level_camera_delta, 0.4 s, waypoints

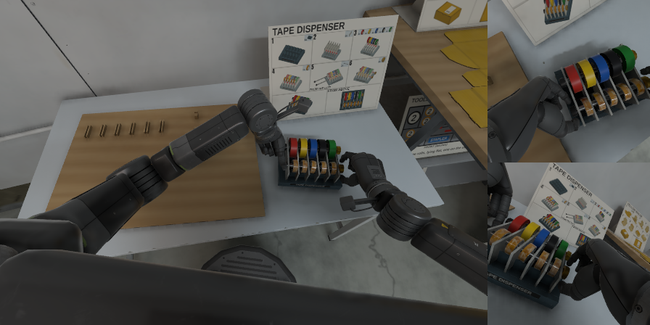R 287 558 301, -10 89 44, 7 -43 90, 21, tips 15 22 124, 15 72 125, 7 44 74, -10 40 66, -21 39 59. L 114 554 324, 34 79 -51, -6 -52 -85, 20, tips 15 -22 124, 15 -71 125, 6 -43 74, -10 -40 66, -22 -39 59. Base. Head 7 58. Camera 622, -1 87 50, 100 1 0

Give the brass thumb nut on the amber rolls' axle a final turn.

R500500500500500500499t500502500i500498500m500499500r500500500l499500499 L502503497501500501499t500498500i500502500m500500499r500500500l500500500 B500500500 E499500
